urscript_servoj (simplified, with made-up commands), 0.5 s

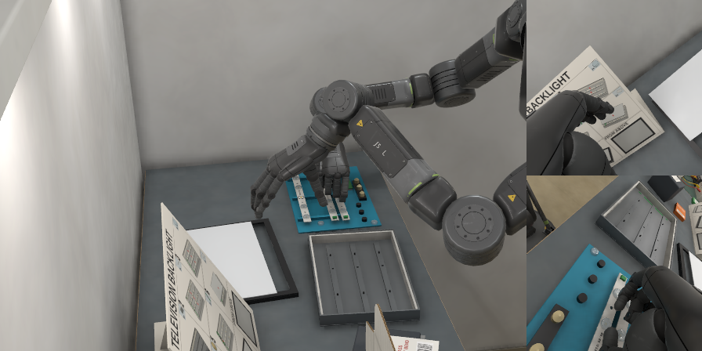R joints 20 45 -19 77 83 -86 -89, 399 -350 825, 1 -3 -100, -1 100 -3, 12, tips 17 28 107, 18 66 108, 6 44 74, -10 40 66, -22 39 60. L joints 58 15 -47 94 26 -97 47, 553 63 1053, 0 0 -100, -100 0 0, 96, tips 15 12 123, 21 -106 124, 4 -106 125, -13 -107 122, -28 -104 102. Torso joints 382. Base. Camera 685 1439 1827, -5 -89 -46, -99 9 -5
right: servoj([0.3553, 0.7871, -0.3256, 1.3421, 1.4524, -1.5034, -1.5524])
right: rq_move(224)
right: set_thumb([0.017, 0.028, 0.107])
right: set_index([0.018, 0.066, 0.108])
right: set_middle([0.006, 0.044, 0.074])
right: set_ring([-0.010, 0.040, 0.066])
right: set_little([-0.022, 0.039, 0.060])
left: servoj([1.0135, 0.2638, -0.8239, 1.6353, 0.4464, -1.6948, 0.8170])
left: rq_move(0)
left: set_thumb([0.015, 0.012, 0.123])
left: set_index([0.021, -0.106, 0.124])
left: set_middle([0.004, -0.106, 0.125])
left: set_ring([-0.013, -0.107, 0.122])
left: set_little([-0.028, -0.104, 0.102])
set_torso([0.382])
set_base([0.000, 0.000, 0.0000])

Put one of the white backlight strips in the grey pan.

right: servoj([0.3522, 0.7676, -0.3358, 1.3018, 1.4393, -1.4823, -1.5857])
right: rq_move(225)
right: set_little([-0.021, 0.039, 0.059])
set_base([0.000, 0.000, -0.0002])
